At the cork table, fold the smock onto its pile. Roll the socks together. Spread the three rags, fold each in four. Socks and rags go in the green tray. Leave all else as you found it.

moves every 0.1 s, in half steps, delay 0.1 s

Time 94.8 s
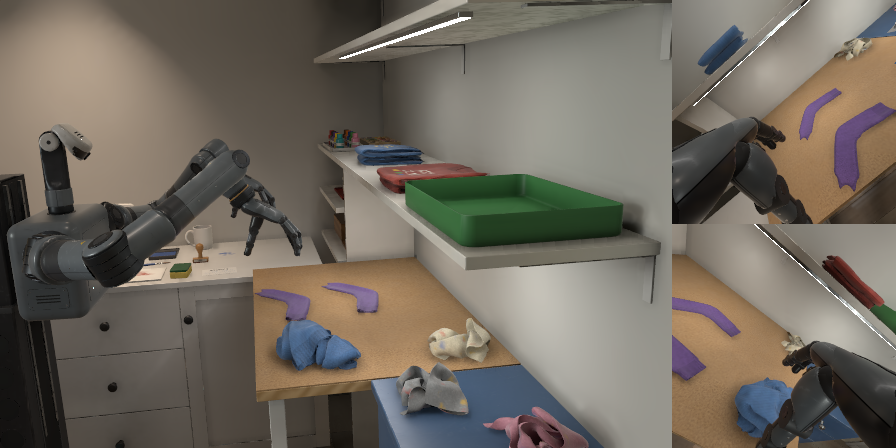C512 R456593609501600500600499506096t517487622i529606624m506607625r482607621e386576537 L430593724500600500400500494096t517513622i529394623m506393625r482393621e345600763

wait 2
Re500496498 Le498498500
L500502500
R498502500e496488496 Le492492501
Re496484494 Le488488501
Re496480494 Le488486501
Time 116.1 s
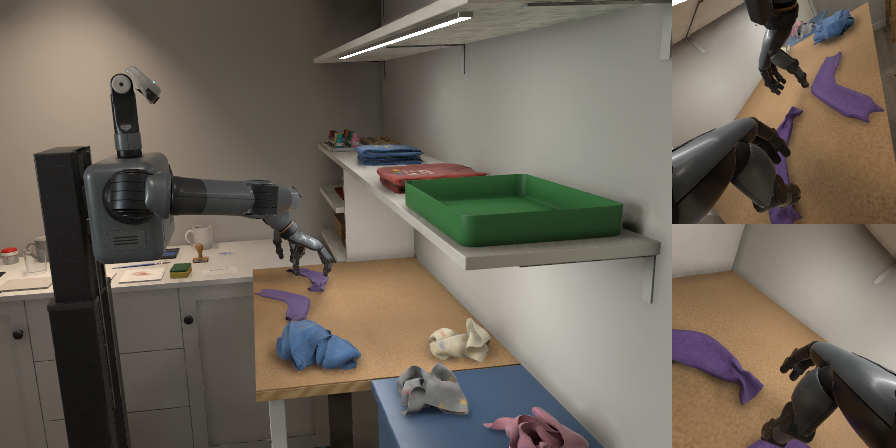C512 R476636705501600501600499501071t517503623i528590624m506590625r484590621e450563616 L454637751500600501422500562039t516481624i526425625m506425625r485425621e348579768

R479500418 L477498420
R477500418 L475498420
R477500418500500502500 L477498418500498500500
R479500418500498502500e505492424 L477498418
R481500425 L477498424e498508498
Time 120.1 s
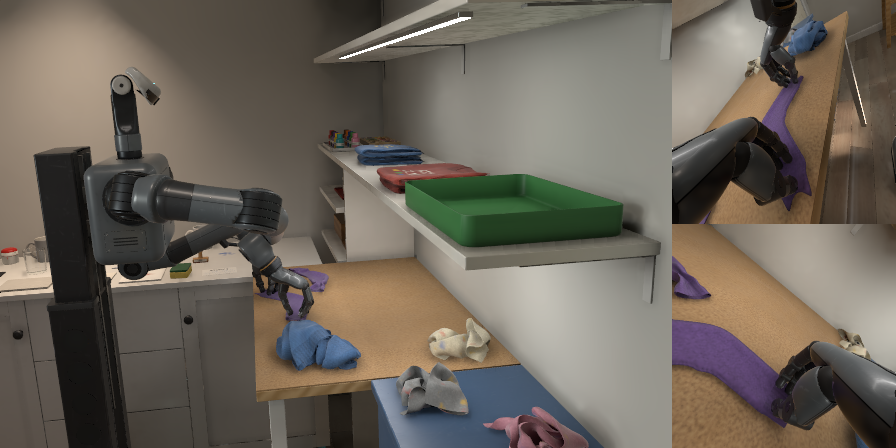C512 R465651658500600499600500503015t517531623i525562624m506563624r486561621e453563578 L440651709500600500420500560018t517470624i525436624m506436625r486435621e338626711

R500504500
R500504500 Li500499500m500500499
hold
L500504500
hold
Lt499500500i500499501m500500501
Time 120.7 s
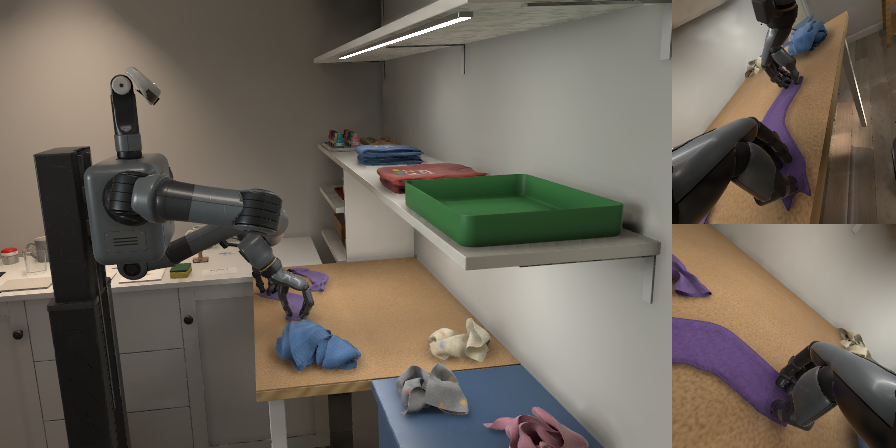C512 R465652657500600500600500503018t517530623i525564625m506563624r486564621e453564578 L440651709500600500420500560018t517471624i525436624m506436624r486435621e338626711

Ri500500499 L498504500
R500502500
R500504500
hold
R500504500
Ri500500501m500501501
Rt499500501
Li500498500
Lm500501500
hold
Rt500499500m500501500
Rt500501500i500498500m500499500r500499500 Lt500499500m500501500r500501500
Rt500506500i499494500m500495500r500495500 Lt500495500i500504500m500505500r500506500
hold
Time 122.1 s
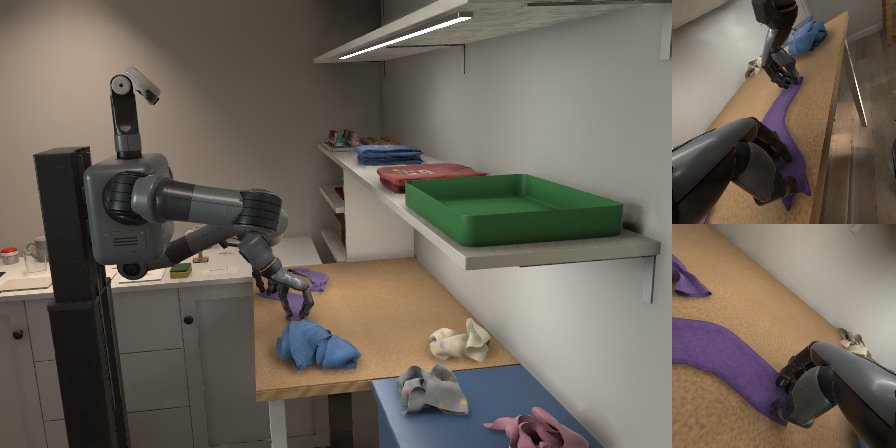C512 R465652658500600500600500503017t517530624i525564625m506564625r486564621e453564578 L440651709500600500420500560018t516470624i525436624m506436625r486435621e338626711

R500504500t500507500i499493500m500495500r500495500 Lt500494500i500504500m500505500r501506500
Rt500508499i500495499m500494500r500495500 Lt500495500i500505500m500506500r501506500
Rt500508499i500497499m500494500r500495500 Lt500495500i500505500r501506500
Rt500508499m500494500r500494500 Lt500495500i499506500m500506500r501506500
Rt501507499m500494499r501494500 Lt500494500i499507500m500506500r501506499
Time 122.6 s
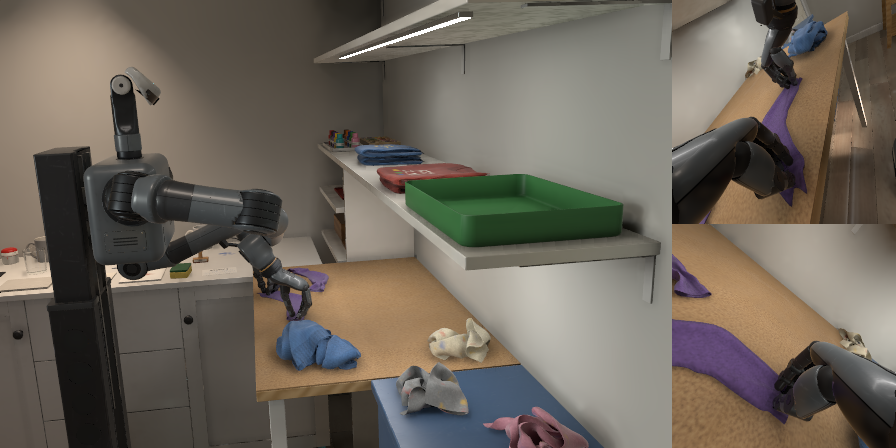C512 R465652658500600500600500503004t516537624i525559625m506556625r487556621e453564578 L440651709501600500420500560005t516463624i525440625m506443625r487445621e338626711

Rt501507499m500494499r501494500 Lt500494499i500502499m500506499r501506499
Ri500498499m500499499 Lt500493500m500507499
Rt502515495i499491497m500496498 Lt501492497i499508497m500503498
Rt503526489i499485495m500492496r500498500 L500504502t503482493i499515496m500505497
Rt505531484i499482493m500490495 L500504502t504472485i498520493m500508495
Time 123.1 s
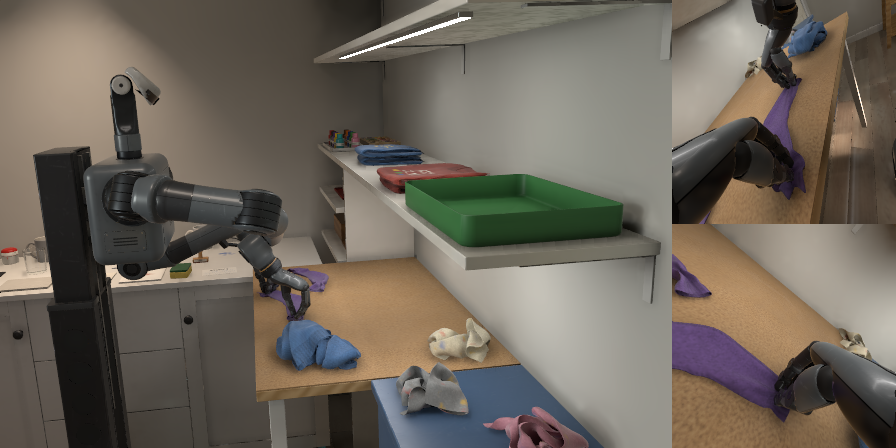C512 R465652658500600500600500503000t517543624i524557624m506552625r487549621e453564578 L440651709500600500420500561000t516457624i524444624m506449625r487452621e338626711

Rt504526486 Lt505472485i498519492m500509496
hold
R500504500 L500506502t505474486m500509495
hold
hold
R502494500 L502494502
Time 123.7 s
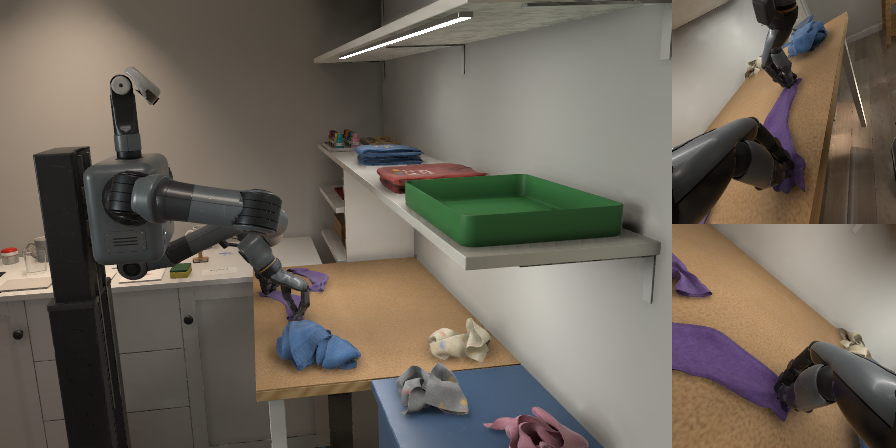C512 R465652658500600500600500503000t516549622i524555624m506550624r487548621e453564578 L440651709500600500420500561000t516453622i524447625m506450624r487452621e338626711

R502482500 L502482502
R504466502 L504468502
R504454502 L504454502
R508442503 L508440505i498519491
R512436507 L511436509
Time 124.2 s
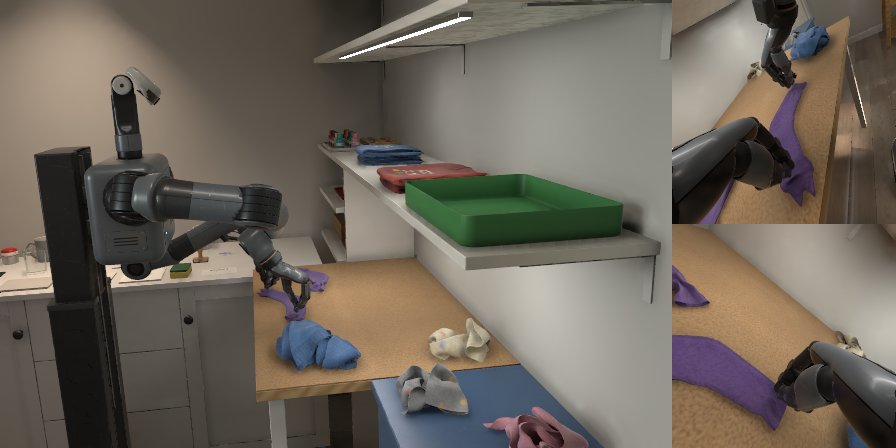C512 R466647658500600500600500503000t516550622i524555625m506550624r487548621e453560577 L440646709500600500420500561000t516453622i524447625m506450624r487452621e341626713

R521442521 L523442520
R530452536t504516492i499488495m500495497r500504500 L532454534t502495498i499508497m500502499r500496500
R531466550 L535466550e559502524
R530478558i499487495m500494497 L532478560498500500500
R528486562t503516491m500495497 L530484564t501495497i500506498m500501499
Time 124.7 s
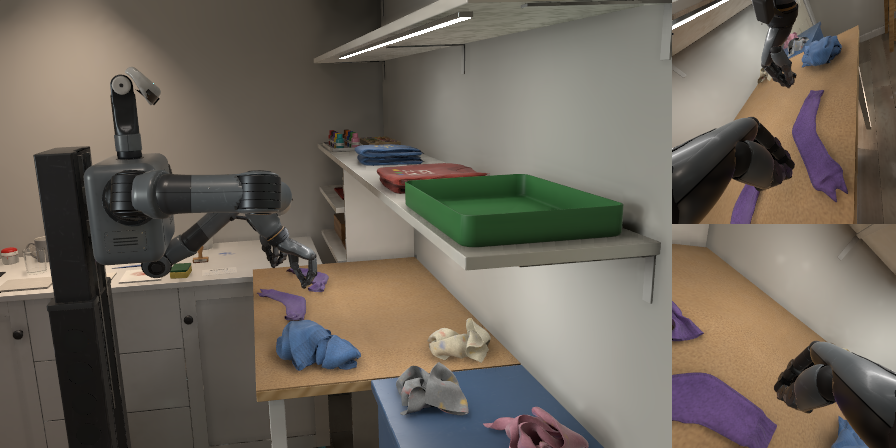C512 R471631663500600500600500503000t516549622i524555625m506550624r487549621e454553580 L446631715500600501420499561000t516454623i524447625m506450624r487451620e355627720

R528486564t502510495i499491497m500497499 L530488564t501498499i500504499m500499500
R526490564502502500500t501503498i500495498m500499500 L528492564t500501499i500502499e527482552
R526492564t500497500i500499500m500501501 L528492566t500500499e518476557
R526494564t500496500i500500499m500502501 L525494568t500499499
R524494564i500501500 L528494566
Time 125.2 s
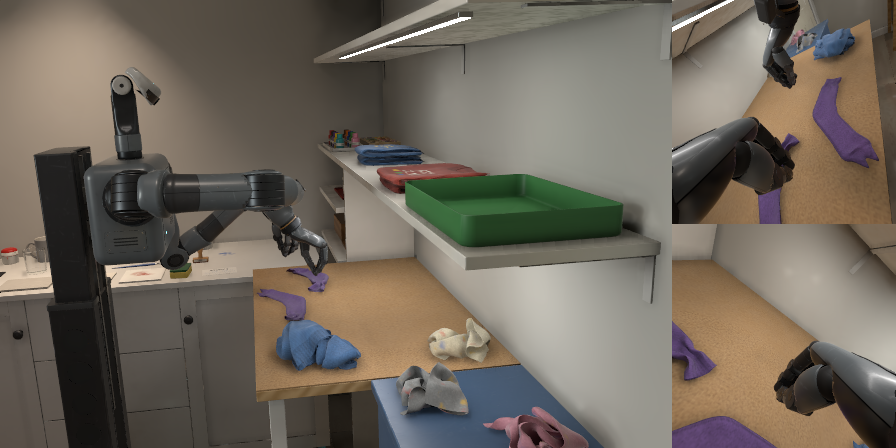C512 R479628683499600500600501502000t517547622i524556625m506550624r487552621e455555596 L455627734500600500421500561000t516457622i524447625m506450624r487448621e364623732

R524496564 L528496566
R524496564t499498500 L526498566m500499501
R524496566t499498500i500499500m500502501 L526498566
R524496566500502498500 L526498566i500501500
R524498566t499498500i500498500 L526498566t500499499m500499500
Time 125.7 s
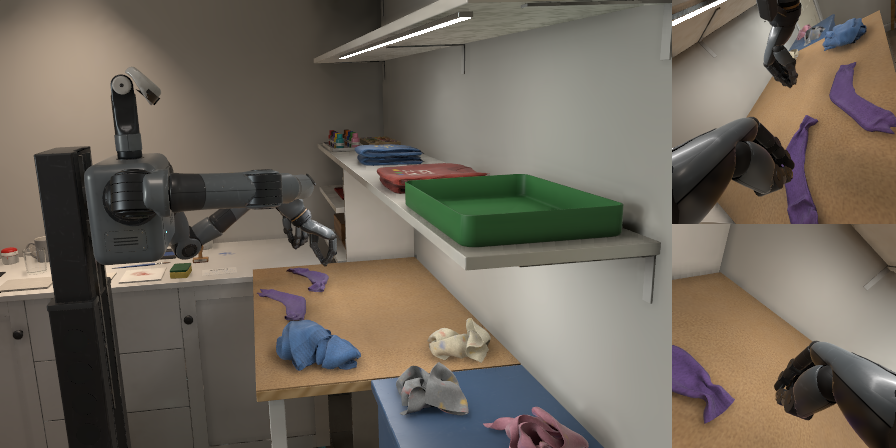C512 R486626701499600500600501502000t517545621i524557625m506550624r487552621e451557614 L462626753500600500421500561000t516457622i524447625m506449625r487448621e372618740

R524498564502500498500 L524498564
R522498556 L520498557m500499500
R517498545 L517500547
R512498535i500499499 L514500533
R508500523 L508498523
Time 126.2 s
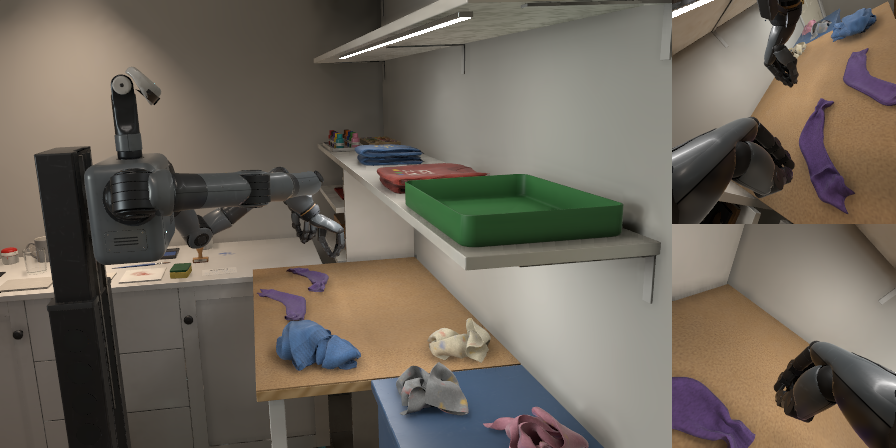C512 R492626717499600499600501501000t517544621i524556625m506552625r487552621e442559632 L469625770500600500421500561000t516457622i524447625m506449624r487448621e380611747

R505500510i500499499 L505498512
hold
Rt499501501i500498500
hold
R500500500m500499500
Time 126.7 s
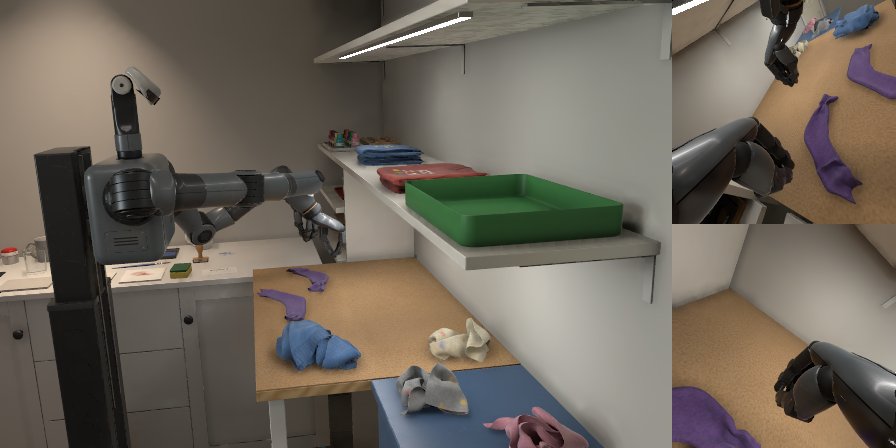C512 R493626720500600500600500501000t517544621i524556625m506552625r487552621e439560636 L470625773500600500421500561000t516458622i524447625m506449625r487448621e382609748

hold
R498500496t499498500i500501500m500502500r500503500 L496500494t500501500i500499500m500498500r500498501
R493500487t499486502i501510501m500511501r499508500 L493500485t499512502i501488502m500488502r499491501
R490500477500502500500t499475502i502517501m500525501r498524500 L490500473t500523501i502479501m500483501r498480501
R484500467t500471501i502518500m500525501r498521500 L485498461t500524501i502478500m500481501e485520481
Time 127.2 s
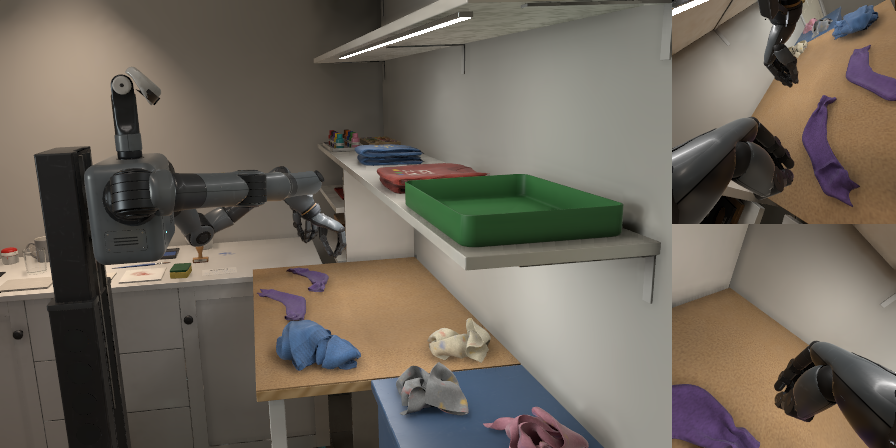C512 R493626718500600500600500501006t516537623i525561626m506558626r487557621e440560635 L469625771500600500420500561005t515463623i525441626m506442626r487443621e381610748

R479502456i502516499m500515499r498519499 L479500450m500488499r499490499
R474504446t500490499m500508498e534500436 L476502442i501494499m500491499r499492499
R472504442 L472504436t501502500e468526474
R470506442t500499500m500502499r500502500 L472504434
R470508442t501500501 L473508432
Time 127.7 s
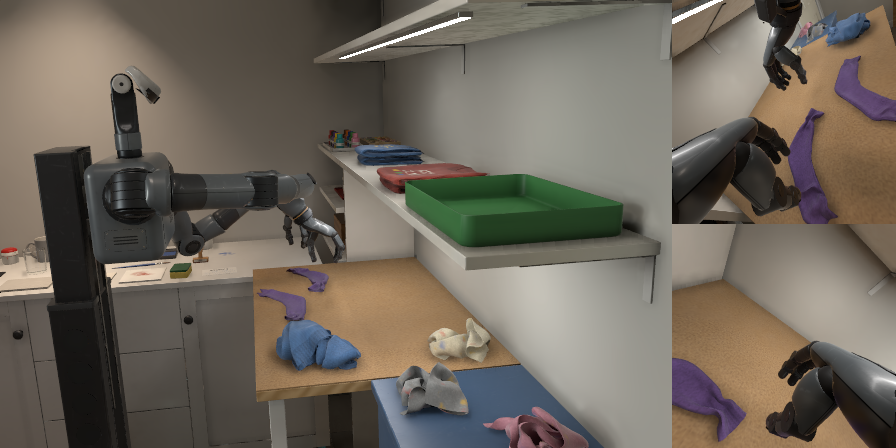C512 R487627707500600501600500501050t516513623i527580625m506580625r484579621e449559620 L464626757500600500420500561043t516484623i526423625m506425625r485426621e374616741

R472508442 L472510434
R472512442t501501500 L472512436t500499501i500501500
R472514442 L472512434t500499500i500501499
R472516442 L472514436
R472518442 L472518436
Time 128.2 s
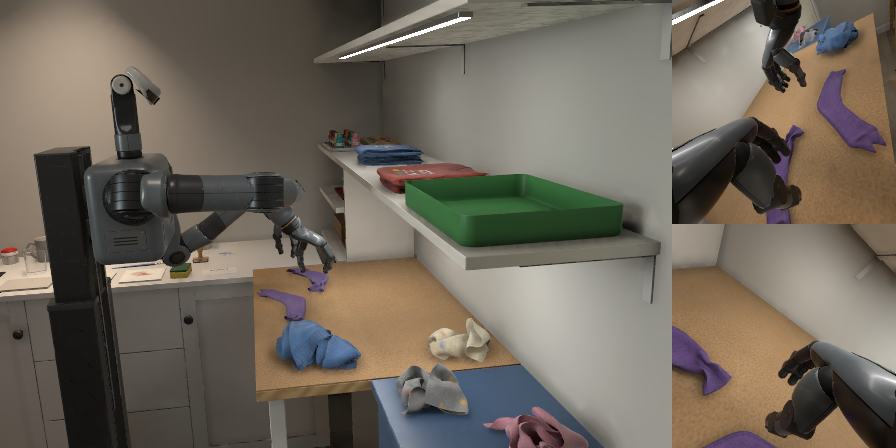C512 R479630691500600501600500501050t517514624i527580625m506580625r484580621e454557604 L456629739500600500420500561043t517483624i526424625m506424625r485424621e364622733

R472522442 L472522436
R472524444 L472524438e462512463
R472528444 L472526440e462510463
R474532446 L474530440
R476536446 L474536442
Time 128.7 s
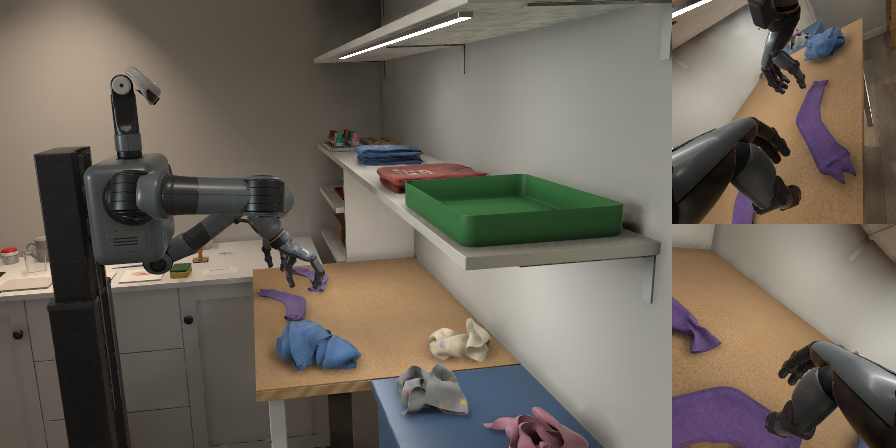C512 R470637673500600500600500501050t517514623i527580625m506580625r484580621e455558591 L448636720500600500420500561042t517482623i526424624m506424625r485424621e353626724

R475538448 L474540444
R479542456 L479540454
R486542469500498500500 L484542469
R491538481 L489538479500502500500
R495530490 L495530488
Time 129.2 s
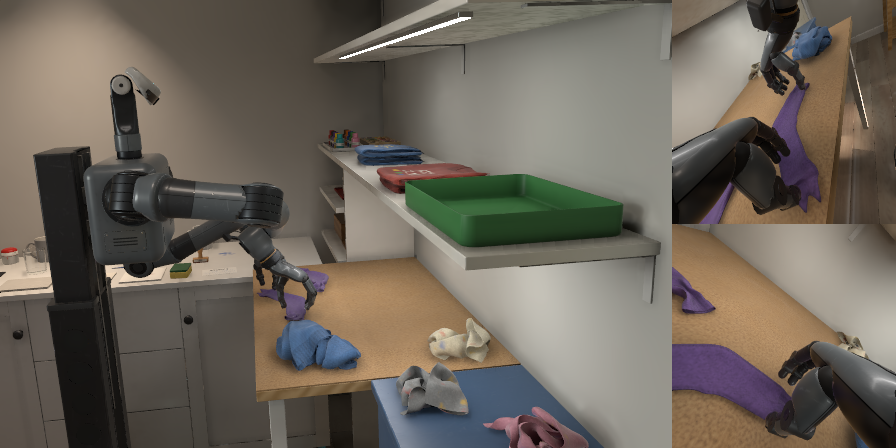C512 R465648662500600500600500502050t517514623i527580625m506580625r484580621e454561582 L442647708500600500420500561042t517482623i526424624m506424625r485424621e341626717

R496518494 L496520494
R498508496
R498502498500498500500
hold
hold
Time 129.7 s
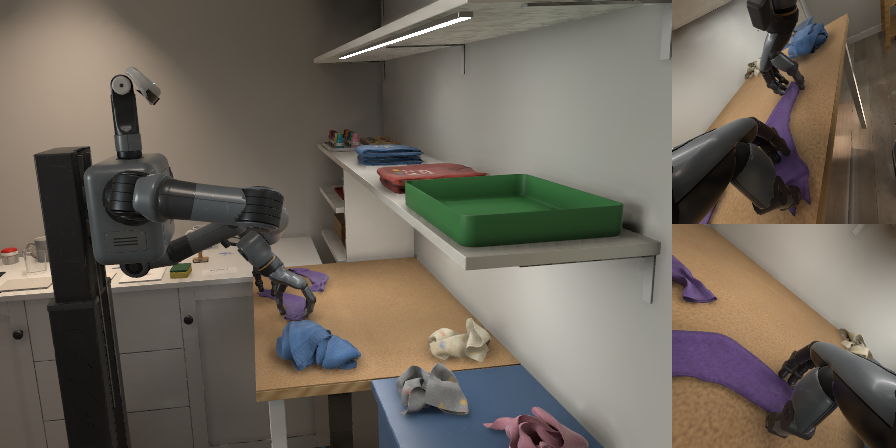C512 R464651661500600500600500502050t517514623i527580625m506580625r484580621e454563582 L441650707500600500421500561042t517482623i526424624m506424625r485424621e339625715

L500502500
R500502500 L500504500
R500504500 L500504500
R500506500 L500504500
R500506500 L500506500
R500506500 L500506500
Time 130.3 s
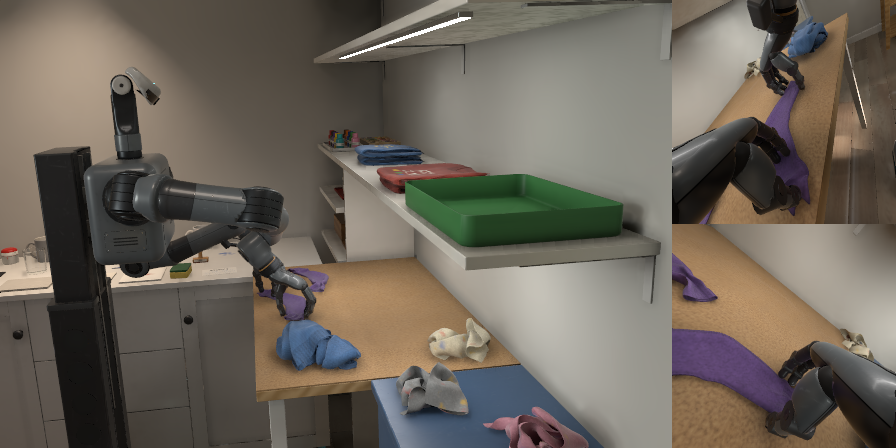C512 R464652661500600500600500502050t517514623i527580625m506580625r484580621e454563582 L442651707500600500421500561042t517482623i526424624m506424625r485424621e339625715

L500506500
hold
Li500499501
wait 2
Rt500505500i500495500m500495500r500495500 Lt500496500i500504500m500505500r500505500
Li499505500
Rr500495500 Lt500496500i499506500m500505500r500505500
Rt500505500i500495500m500495500r500495500 Lt500496500i499506500m500505500r500505500
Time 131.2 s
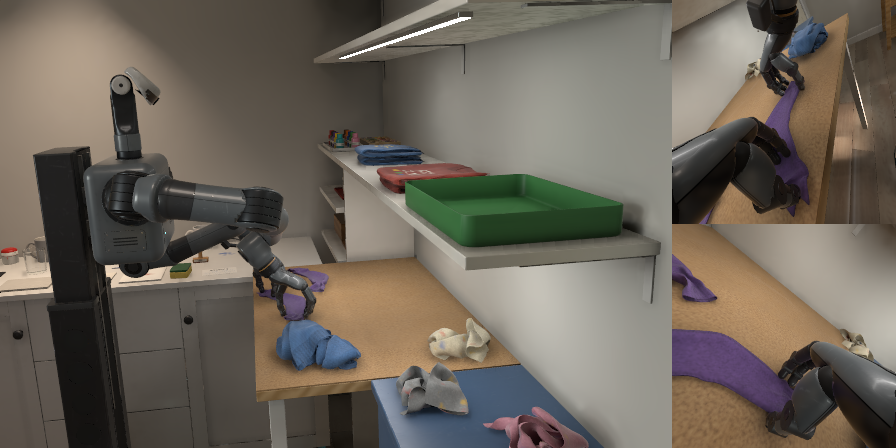C512 R465652661501600501600499502048t517514624i526578625m506578625r485577621e454563582 L442651707501600499421501561037t517480623i526426625m506427625r485428621e339625715

Rm500495500r500495500 Li499506499m500505500r500505500
R498504500t500505500m500495500r500495500 Lt500496500i500502499m500505500r500505500
Rt500505500i499494500m500495500r500495500 Lt500496500m500505500r500505500
Rt500505500i499494500m500495500r500495500 Lt500496500m500505500r500505500
R500506500t500505500i499494500m500495500r500495500 L498506502502500502500t500496500i500499500m500505500r500505500
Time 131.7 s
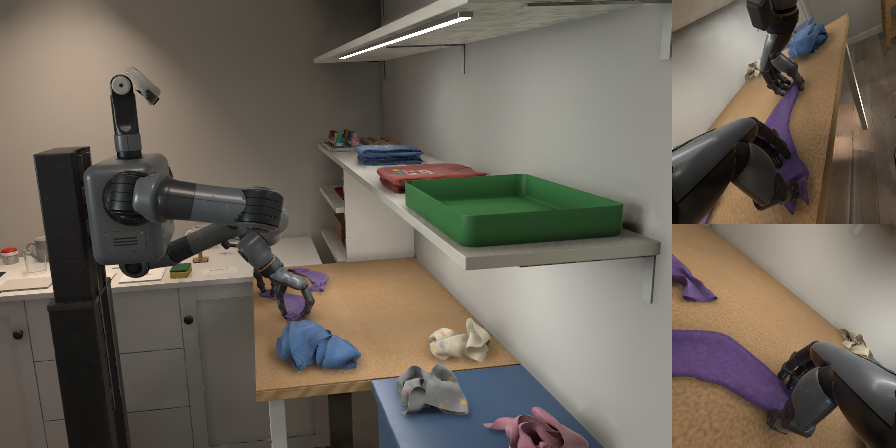C512 R464652661501600501600499502040t516517624i526577625m506570625r485570621e454563582 L442651707501600499421501561028t517476623i526429624m506433625r486435621e339625715

R498506500498500502500t500506500i499492499m500495500r500495500 Lt500496500m500501499r500505500
Ri499492499m500495500r500495500 L498506504t500496500r500505500
Rt501506500i499492499m500495500r500495500 Lt500496500r500505500
Rt501507500i499493500m500495500r500495500 Lt500496500r500505500
Rt501506500i500495500m500495500r500495500 Lt500495500i500499500m500499500r500505500
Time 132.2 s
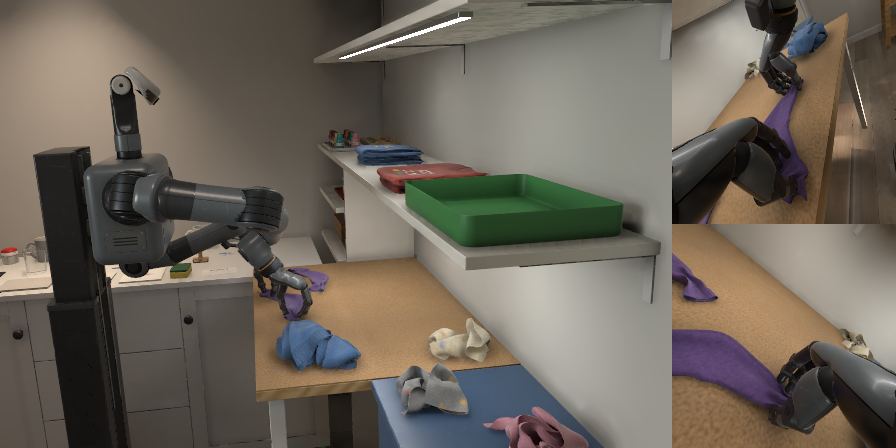C512 R464652661500600500600500502027t516523624i526569625m506563625r486562621e454563582 L441651707501600500421501561023t517471624i526427624m506434624r486442621e339625715

Rt501507500i499495500m500494500r500495500 Lt500495500r500505500
R502504498t501509499i499493499m500494499r500495500 Lt500495500r500505500
Rt501510499i499493500m500494500r500495500 L502506500t500494499r500505500
R504506498t500510499i499494500m500495500r500495500 Lt500494499i500499500r500504500
Ri500495500m500495500r500495500 Lt500493499
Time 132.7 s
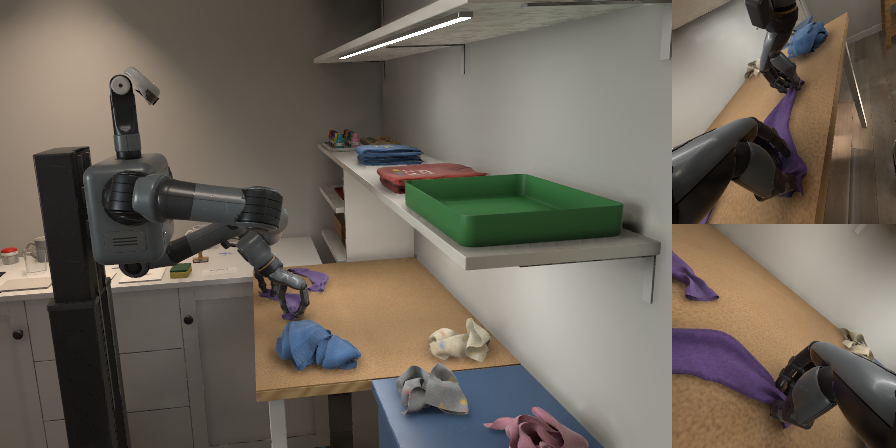C512 R464652661499600500600501502015t517527624i525562625m506555624r487555621e454563582 L441651707500600500421500561021t517467624i526426624m506433624r487449621e339625715

Rt500509499i499493499m500494499r500495500
R504506498t501509499i499493499 Lt500496500
Rt501509499i499494500 Lt500496500
Rt501510499i500495500 Lt500496500
Rt501512498i499494499m500497499 Lt500495500
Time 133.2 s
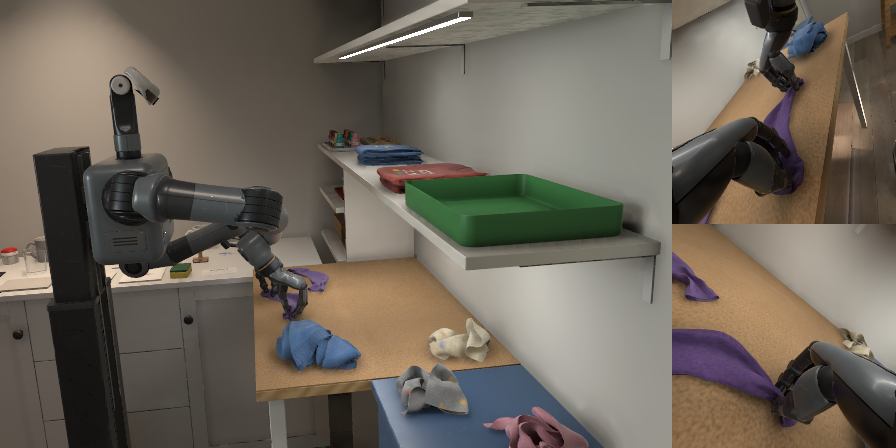C512 R464652661499600500600501502004t516532625i524554625m506550625r487548621e454563582 L441651707500600500421500561014t516461624i526426624m506433624r487452621e339625715

R504506498t501514496i500495498m500496498 Lt500494500
Rt503526491i499488495m500492496 Lt501492498i500502500m500501500r499491500
Rt505536484i499482492m500488494 Lt502482493i499509499m500505499r498483500
Rt505539482i498481491 Lt504472486i499516497m500509498r499485500
Rt505538483 Lt504474485i499517496m500509497
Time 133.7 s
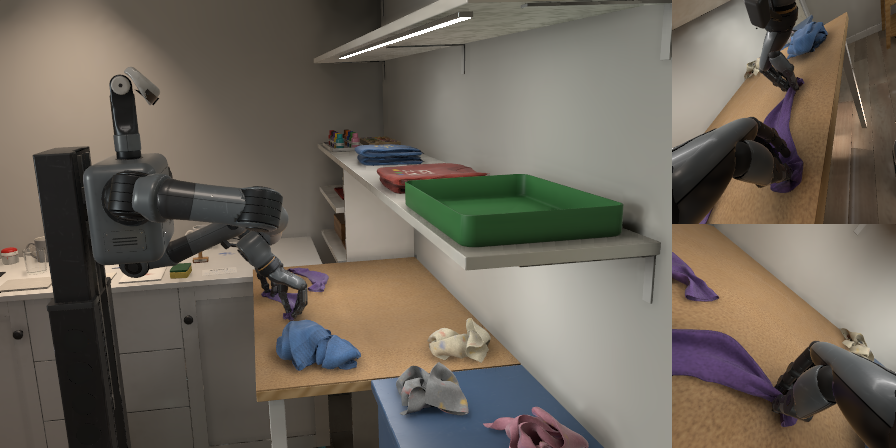C512 R464652661499600500600501502000t516534625i524551625m506551626r487548621e454563582 L441651707500600500421500561004t517452623i526427624m506434624r487445621e339625715

R504504498 Lt503481489r500498500
hold
R504506498
L498506502
hold
L500506502
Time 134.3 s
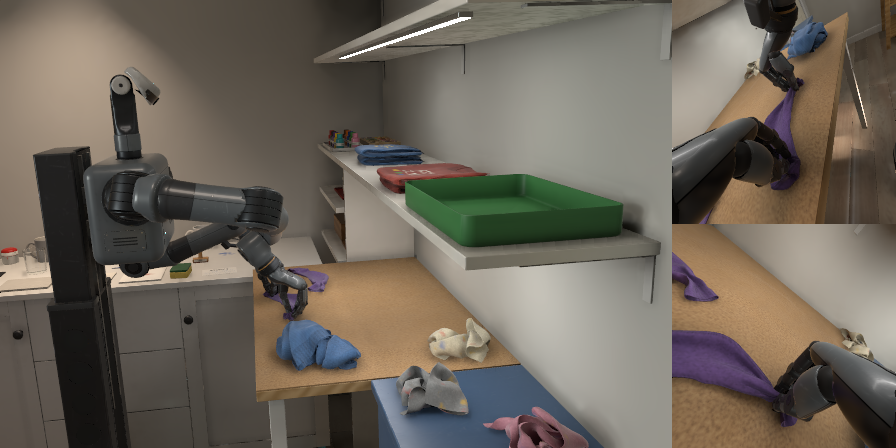C512 R464652661500600500600500502000t516534625i524550625m506551626r487548621e454563582 L442651707501600500421501561000t517445620i526431624m506436624r486436621e339625715

hold
hold
R504504500
hold
R504506498 L500508502
hold
L500506502
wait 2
R504498500 L500500502
R504492500 L502494504
R504482502m500487493 L504484504
R504474504 L502474504
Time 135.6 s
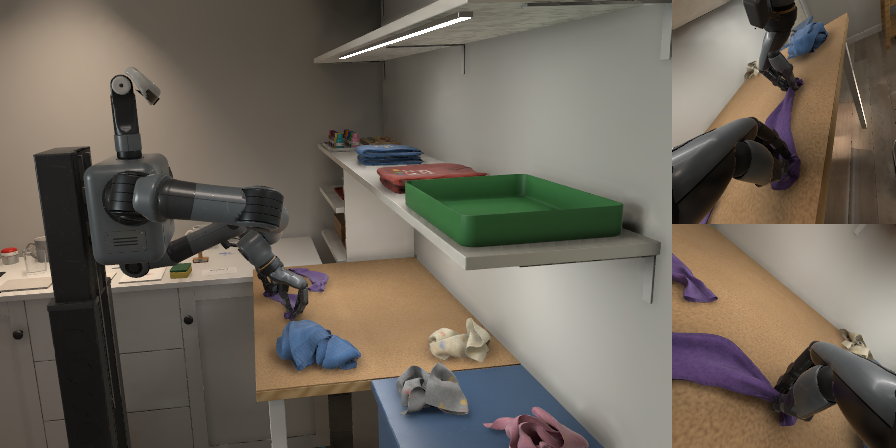C512 R464651661500600500600500502000t516535625i524550625m506551626r487548621e454563582 L442651707500600500421500561000t517445620i526431624m506436624r486436621e339625716

R504466506 L502464504
R504462506 L504462506
R504466506 L506464506
R502472504 L504470504
R502478502 L504478504
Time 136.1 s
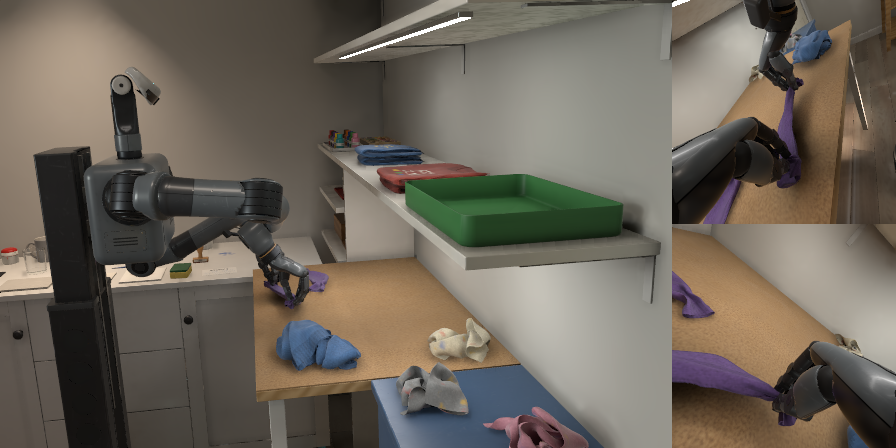C512 R465642662500600500600500502000t516535625i524550625m506551626r487548621e454558581 L443642708500600500421500561000t517445620i526431624m506436624r486436621e343626718

R502484502 L502484502
hold
R500498500
hold
hold
hold
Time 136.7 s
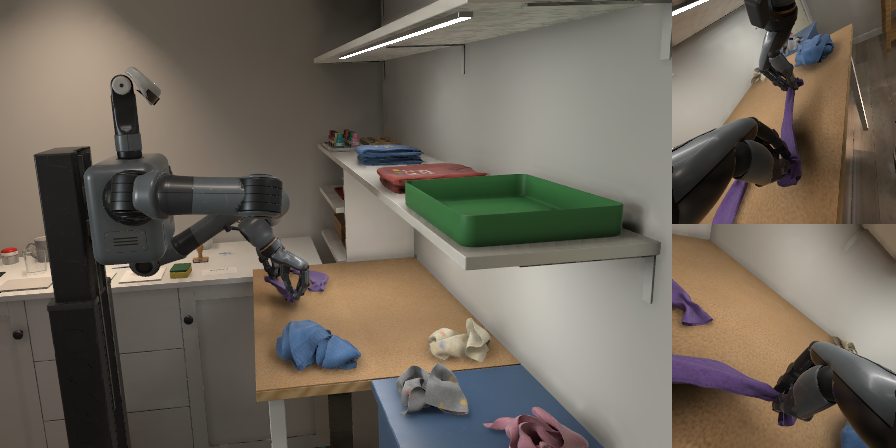C512 R466639663500600500600500502000t516535625i524550625m506551626r487548621e454556581 L443638709500600500421500561000t517445620i526431624m506436624r486436621e345626719

L500500500
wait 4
Re498514494
Re495540480
R500500500e490562475
Re486568475
R498500502e481572479
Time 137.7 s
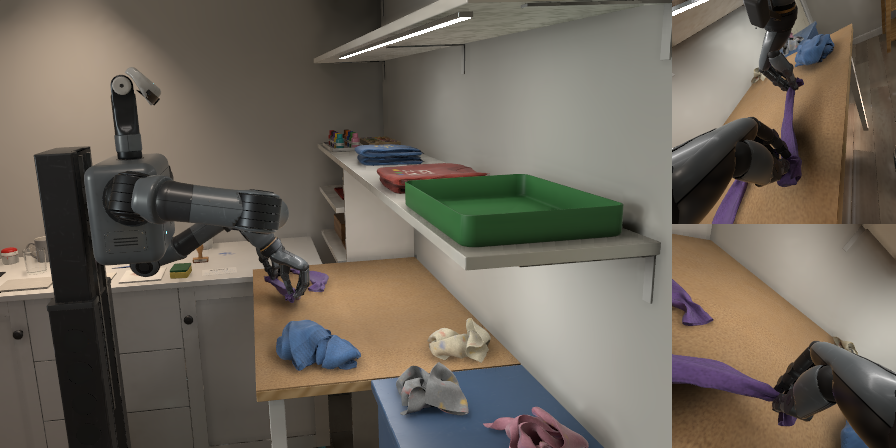C512 R466639663500600500600500502000t516535625i524550625m506551626r487548621e453564578 L443638709500600500421500561000t517445620i526431624m506436624r486436621e345626720

Re479570481
Re475570484
R502498502e479554491 L502498502
R506496506e494518502 L505494508
R511492517e507494515 L511490517
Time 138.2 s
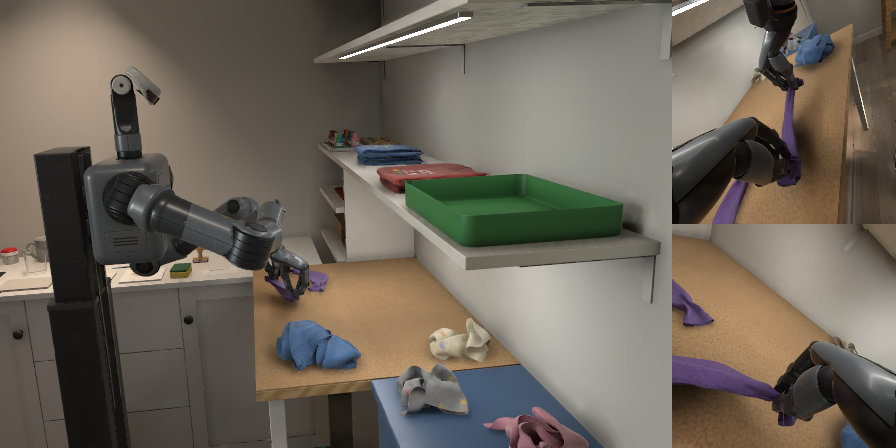C512 R466638663500600500600500502000t516535625i524550625m506551626r487548621e447581573 L443638709500600500421500561000t517445620i526431624m506436624r486436621e345626720

R514488527e510490523 L516486525
R520484533 L520484533
R525480540 L525480542
R527480546 L527478548
R527480550502502500500 L527482550e541496519
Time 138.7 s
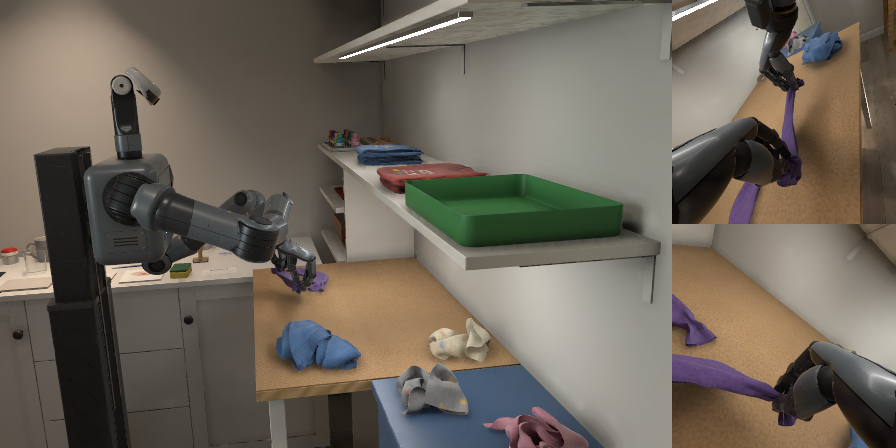C512 R470635670500600499600500502000t516535625i524550625m506551626r487548621e450580581 L448634717500600500421500561000t517445620i526431624m506436624r486436621e352626724

R527484552 L527484552
R527486552 L526486554
R527488552500500498500 L526490554
R524490554 L526492554
R524494556e500482556 L524492554
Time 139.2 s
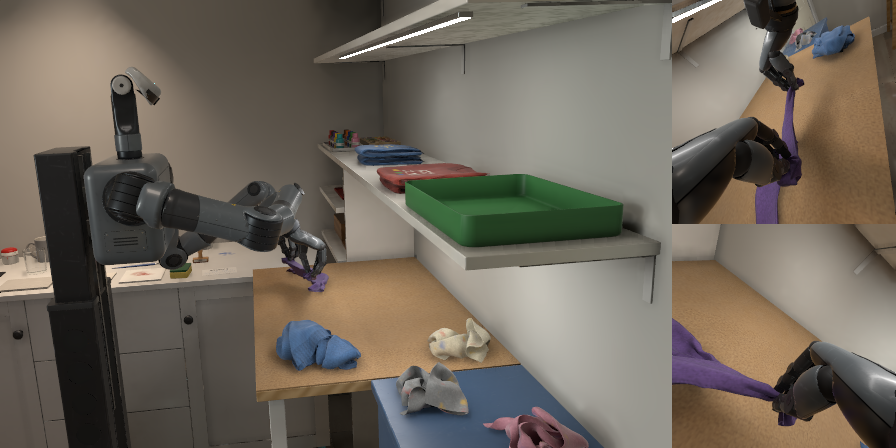C512 R479630686500600500600500501000t516535625i524550625m506551626r487548621e451577595 L456630733500600500421500561000t517445620i526431624m506436624r486436621e363624730

R524494556e498476556 L522494556
R522496556e494478558 L522496558
R520498556e492474558 L520498557
R520498556e490470561 L520500557
R520498556e486466565 L520500556
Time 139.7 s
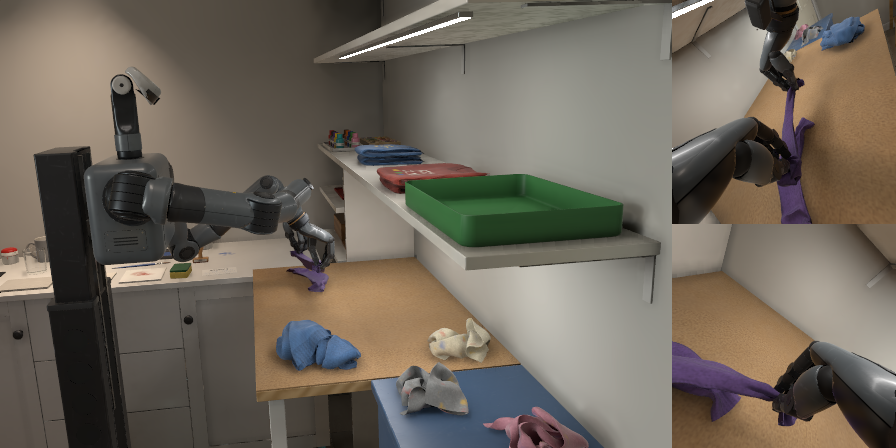C512 R485629702500600500600500501000t516535625i524550625m506551626r487548621e450571611 L462628748500600500421500561000t517445620i526431624m506436624r486436621e370620737

R518502557 L518502557
R516506557 L514508557
R514512557e459510567 L512514555
R512520555 L512522553
R505534542 L507532543
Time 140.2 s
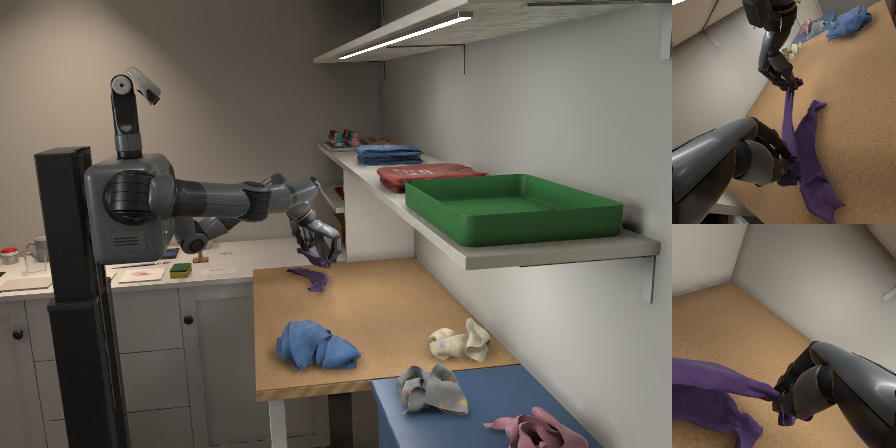C512 R490631717499600500600501501000t516535625i524550625m506551626r487548621e442567630 L467631764500600500421500561000t517445620i526431624m506436624r486436621e376615743

R495544520 L495544520
R484550501 L482550501
R473550488 L471550488
R467544486e511514483 L465542484e467522478
R467536486e511506485 L467534486
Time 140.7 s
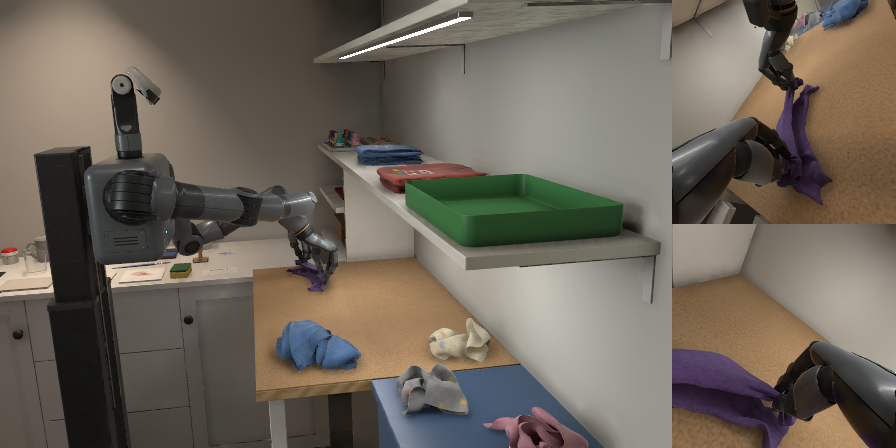C512 R486644720500600500600500501000t516535625i524550625m506551626r487548621e436572637 L463643767500600500421500561000t517445620i526431624m506436624r486436621e373616742

R473526488e509508487 L471526488
R479516491e509504489 L477516490
R484510493e505506492 L484510493
R492504495e502504496
hold
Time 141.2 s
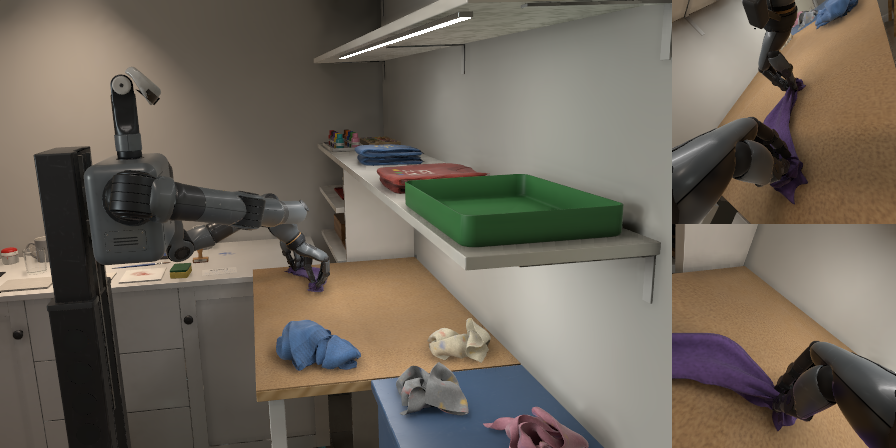C512 R480649718500600500600500501000t516535625i524550625m506551626r487548621e438573634 L457648764500600501421500561000t517445620i526431624m506436624r486436621e366620738

L500500500498500502500
hold
hold
hold
Rt504527489i499491496m500495496r500505501 Lt502492495i499510498m500504498r500498500
Rt502504497i501509501m500509499r499513501 Lt500515502i500501500m500496500r499493500
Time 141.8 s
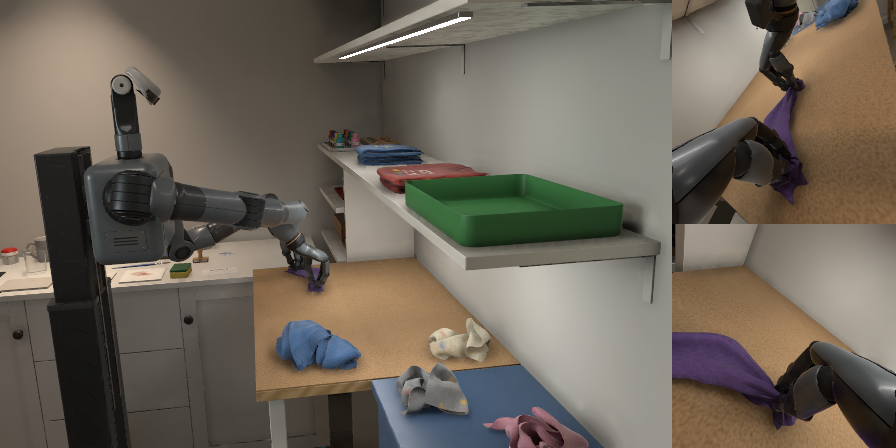C512 R480649718500600500600500501000t516535625i524550625m506551626r487548621e438574633 L457648764499600500421500561000t517445620i526431624m506436624r486436621e366620738

Rt501485499i502518500m500520499r498522500 Lt500528504i500495501m500490501r499490500
Rt501481499i502520500m500518499r498522499 Lt500535504i501492501m500489501r499491500
Rt500481500i502517499m500514499 Lt499526502
Rt500492500m500508500 Lt499513500
Rt500498500
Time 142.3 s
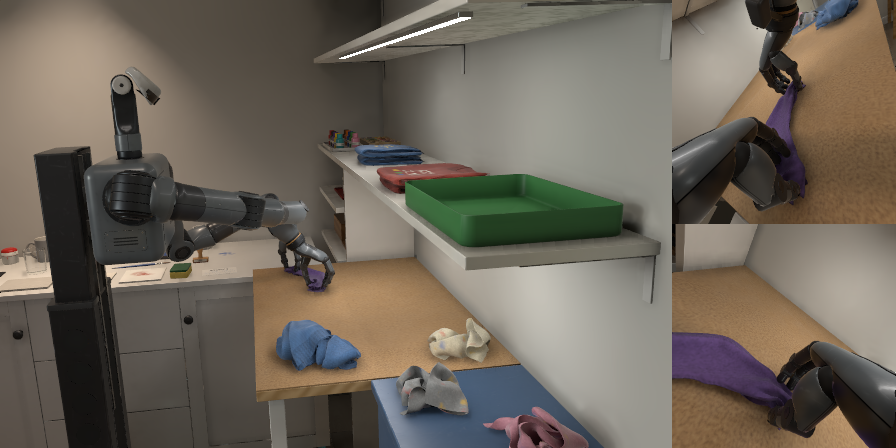C512 R480649718500600500600500501038t517518623i526573625m506572624r485574621e438574633 L457648764499600500421500561038t517480624i526425625m506425625r485425621e366620738

Rt500501500r500501500
hold
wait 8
R500488500t500495500i500505500m500505500r500505500 L500488500t500505500i500495500m500495500r500495500
R500474500t500490500i501510500m500510500r499510500 L500474500t500510500i501490500m500490500r499490500
R500458500 L500456500
